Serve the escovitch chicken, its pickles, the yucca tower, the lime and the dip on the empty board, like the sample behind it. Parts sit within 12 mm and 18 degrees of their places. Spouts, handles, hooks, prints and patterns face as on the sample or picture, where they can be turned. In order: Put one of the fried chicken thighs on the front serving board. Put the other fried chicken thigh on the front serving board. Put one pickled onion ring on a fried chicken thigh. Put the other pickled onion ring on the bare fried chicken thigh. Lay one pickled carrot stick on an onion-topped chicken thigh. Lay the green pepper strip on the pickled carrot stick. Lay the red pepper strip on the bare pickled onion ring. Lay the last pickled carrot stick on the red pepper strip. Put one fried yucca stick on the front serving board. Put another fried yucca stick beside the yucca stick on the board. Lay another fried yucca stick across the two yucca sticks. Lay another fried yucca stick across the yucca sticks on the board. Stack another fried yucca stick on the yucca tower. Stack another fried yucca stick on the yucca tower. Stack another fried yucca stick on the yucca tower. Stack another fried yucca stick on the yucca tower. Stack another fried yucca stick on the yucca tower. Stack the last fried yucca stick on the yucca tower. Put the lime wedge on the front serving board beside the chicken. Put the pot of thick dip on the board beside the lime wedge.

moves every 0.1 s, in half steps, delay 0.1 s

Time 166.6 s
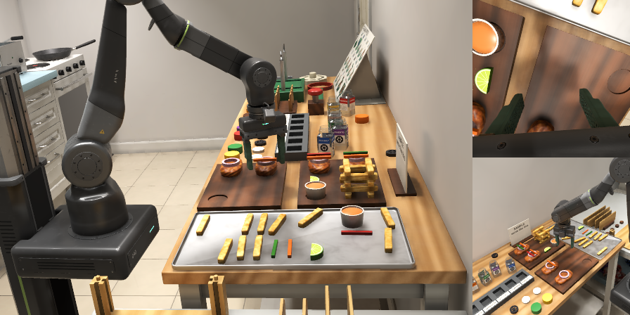C520 R508623565500600500406500466074e438504567

R498502403498460499500
R498504403498460499500
R498506403498460499500
R500510403498460499500
R500512403500462500500
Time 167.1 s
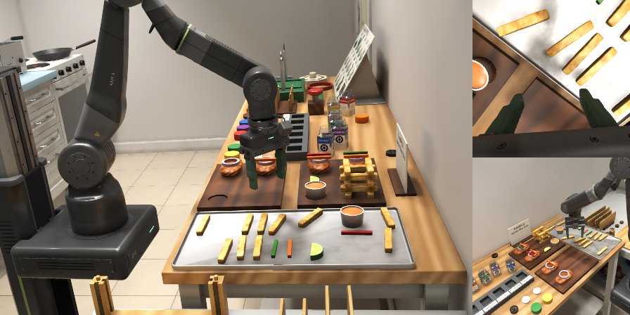C520 R507625539500600500424500435074e441505557

R497514405499462502500
R497514405498460499500
R497518406498460499500
R498524409498460499500
R499534413498460499500
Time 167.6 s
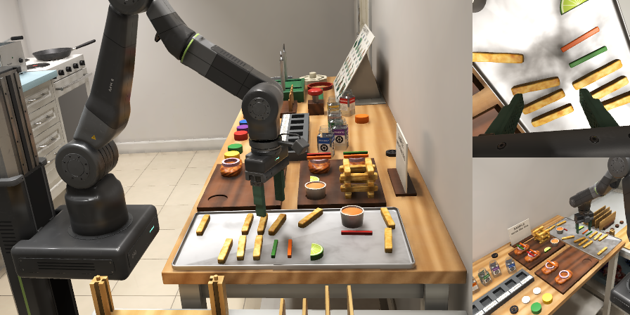C520 R507629513500600500453500412074e448510546

R498540423500462500500
R498538449500466500500
R500530475498472499500
R498516493498482499500
hold
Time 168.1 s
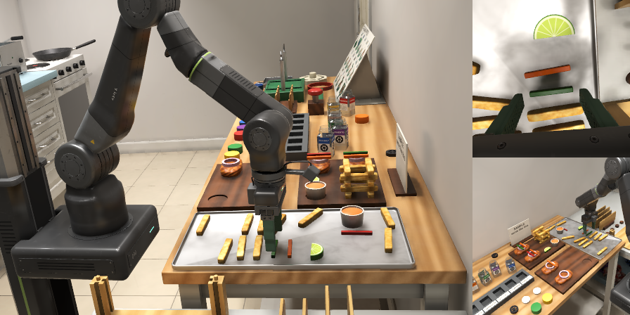C520 R507639499500600500482500402074e454515538

hold
hold
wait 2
R499498504
hold
R499498504
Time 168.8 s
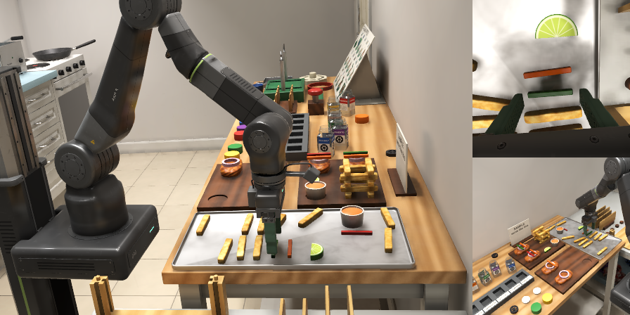C520 R507639499500600500483500401074e454515538

hold
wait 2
R497508501
R497518501
R497520501
R499516502
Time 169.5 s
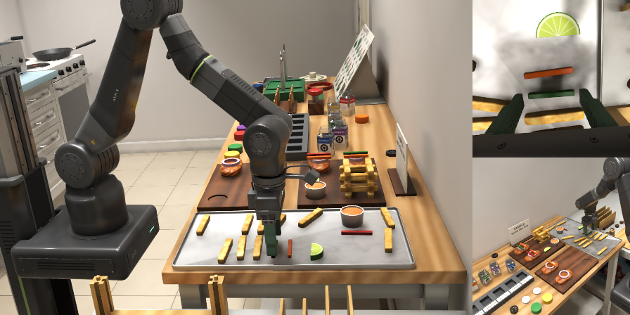C520 R507642499500600500483500401074e456516537

R497508501
R497502501
hold
hold
R499498502500500500497
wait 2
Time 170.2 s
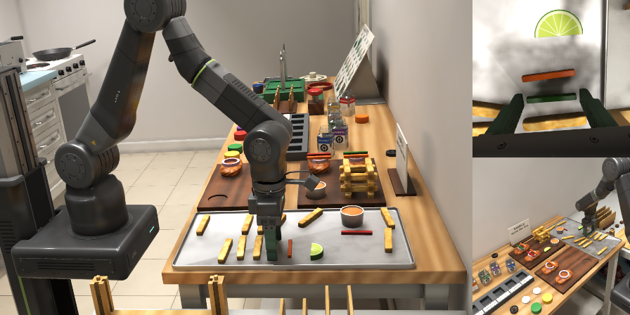C520 R507643500500600500483500401074e457517537

hold
R497500501500500500497
hold
R498498499500500500497
hold
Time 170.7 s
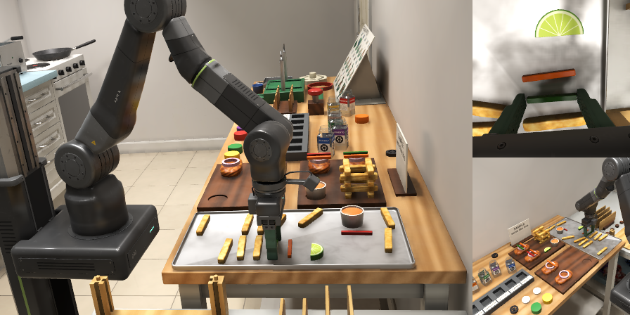C520 R507643500500600500483500401065e457517537

hold
hold
R499490504
R498472506
R498456525498506499500
R500446552498518499500
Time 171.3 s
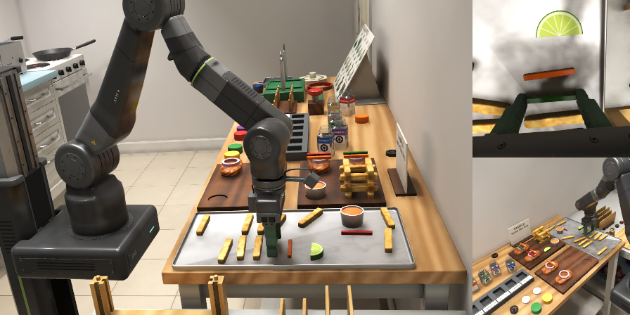C520 R507640500500600500482500402065e453514539

R500450578500528500500
R499460588500536500500
R499468592500538500500
R499474594502538501500
R500478597502540501500
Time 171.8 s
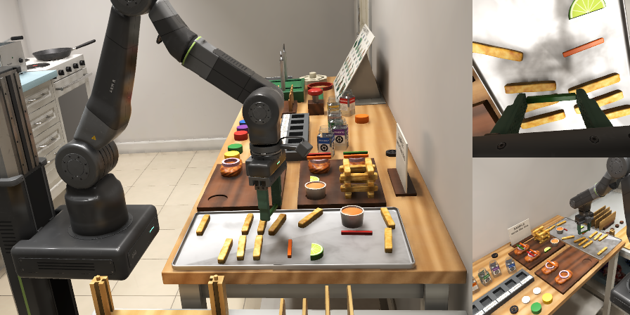C520 R508629522500600499455499411065e445507552

R500482597500540500500
R500484597501540498500
R498488596503540499500
R498490596502538501500
R499490599500538500500
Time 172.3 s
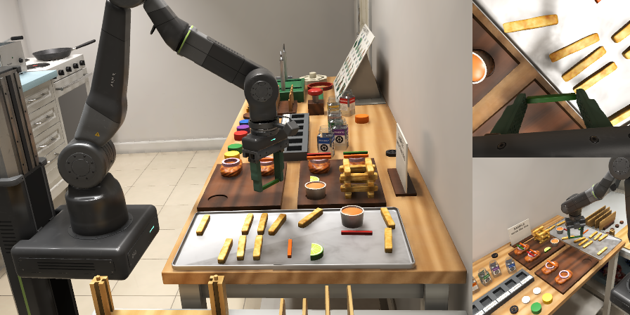C520 R508625548500600500426500433065e440505563

R499492599500540500500
R500494597503540499500
R501496595503540499500
R500498597501540498500
R500500597500538500500
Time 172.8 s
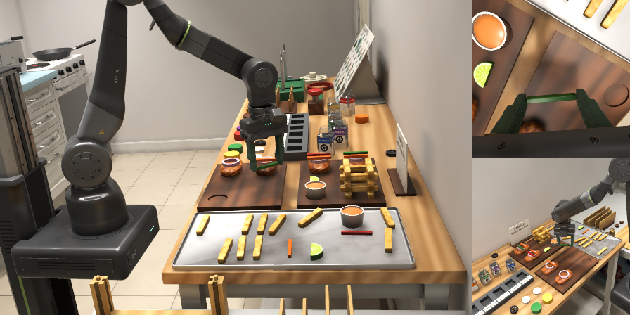C520 R508623574500600500407500464065e438505573

R500502597502538501500
R500506597502540501500
R498510596503540499500
R499518588501536498500
R499526573500532500500
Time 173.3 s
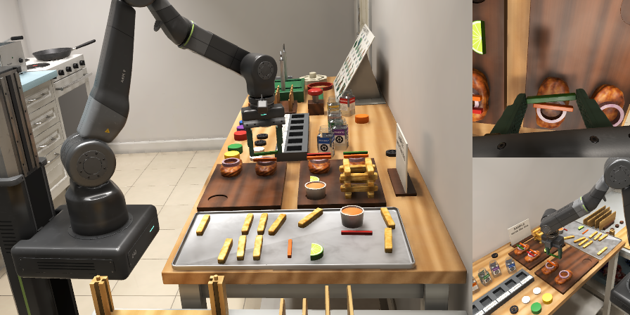C520 R508625600500600500400500500065e440508584

R499530548502524501500
R500526521
R499518502
hold
hold
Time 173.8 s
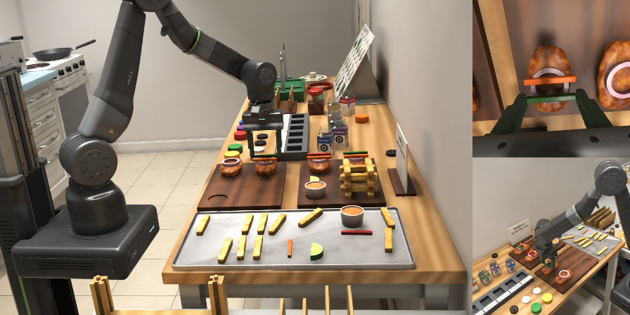C520 R509632609500600500401500513066e444510588

hold
hold
hold
R497498495
hold
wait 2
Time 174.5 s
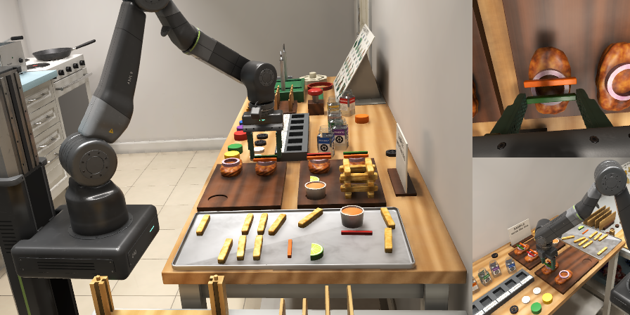C520 R509632609500600500401500513065e444510588

R498498499500500500508
hold
hold
hold
R499490496
R501476492
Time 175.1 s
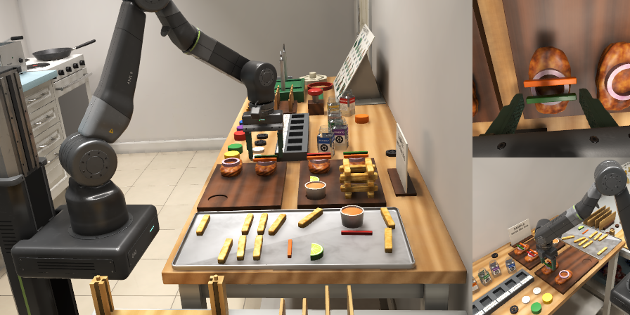C520 R509631609500600500401500513073e443510588

R510466470
R525464435500502500500
R538470409
R544478399500502500500
R545488395
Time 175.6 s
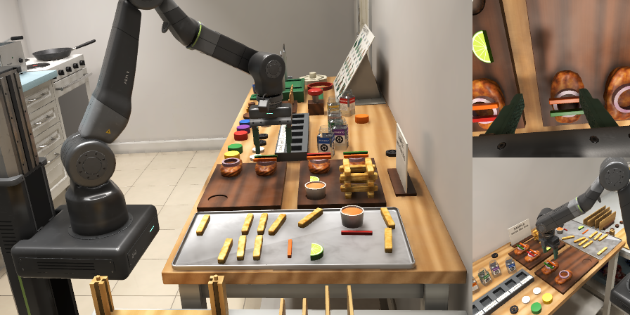C520 R516623591500600500401500514073e444508579

R544492392498502499500
R543494394498504499500
R543498394
R545502395
R545504395501502498500
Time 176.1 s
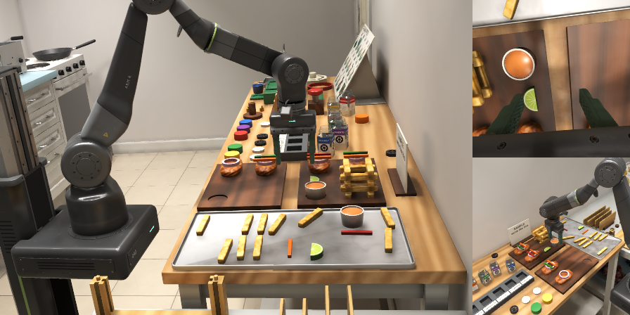C520 R529623563500600500401500516073e453511568

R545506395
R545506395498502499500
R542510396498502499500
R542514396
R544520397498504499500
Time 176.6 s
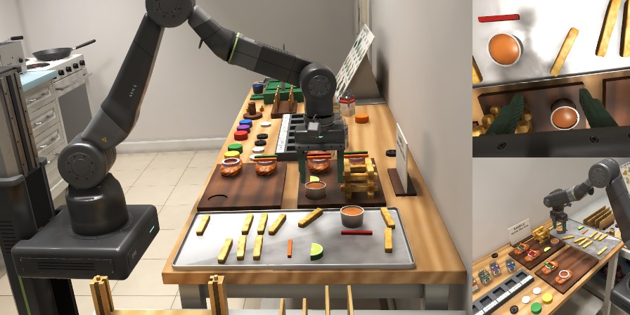C520 R541625535500600500402500518073e464519556

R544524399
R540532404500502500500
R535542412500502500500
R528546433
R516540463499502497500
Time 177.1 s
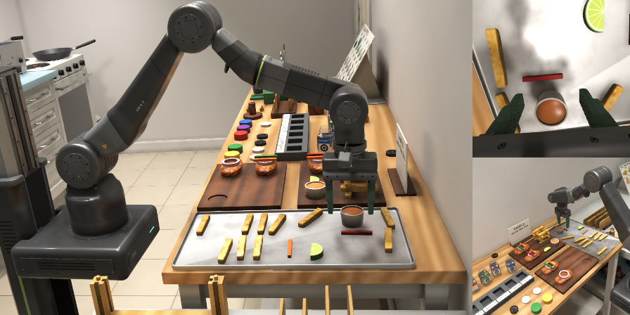C520 R552635511499600500402499520073e477533543

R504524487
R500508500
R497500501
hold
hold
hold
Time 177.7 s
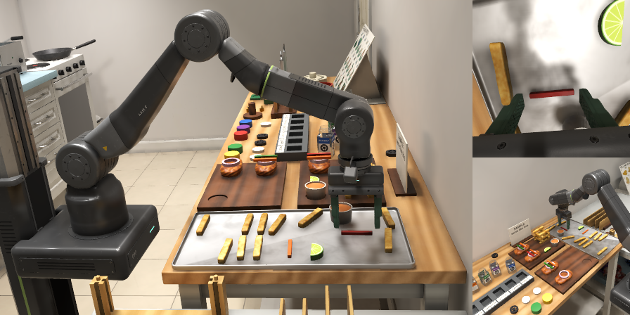C520 R552639509500600500402500521073e478534542

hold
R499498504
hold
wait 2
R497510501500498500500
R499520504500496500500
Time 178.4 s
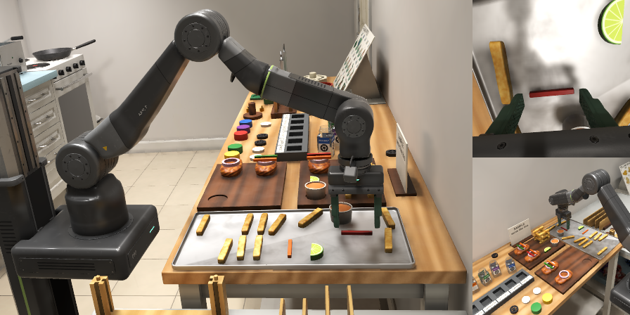C520 R552640509500600500402500521073e479535542

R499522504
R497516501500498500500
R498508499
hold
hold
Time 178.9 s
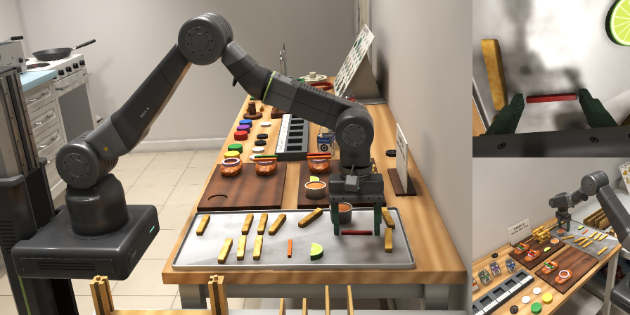C520 R552644509500600500402500519073e480536542

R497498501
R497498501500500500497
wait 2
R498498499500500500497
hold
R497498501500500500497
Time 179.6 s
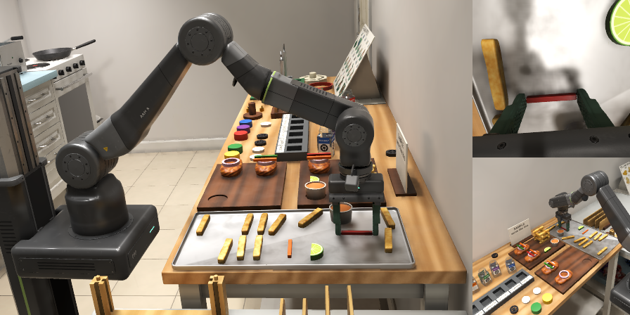C520 R552643509500600500402500519067e480536542

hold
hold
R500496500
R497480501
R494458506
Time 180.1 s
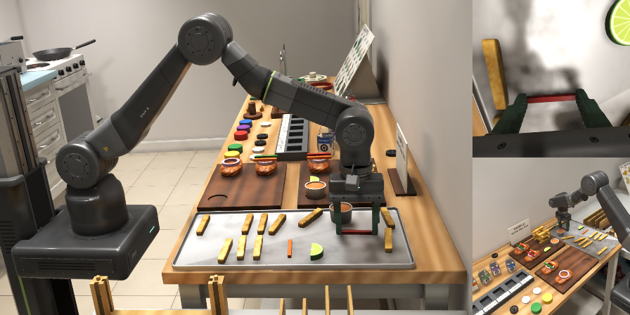C520 R552642509500600500402500519065e480536542

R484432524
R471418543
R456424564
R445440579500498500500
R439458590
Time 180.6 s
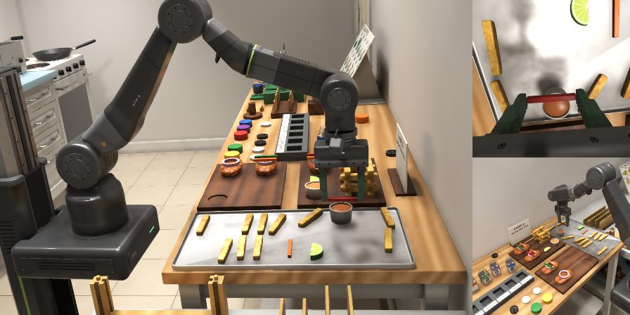C520 R544624522500600500402500518065e467521550

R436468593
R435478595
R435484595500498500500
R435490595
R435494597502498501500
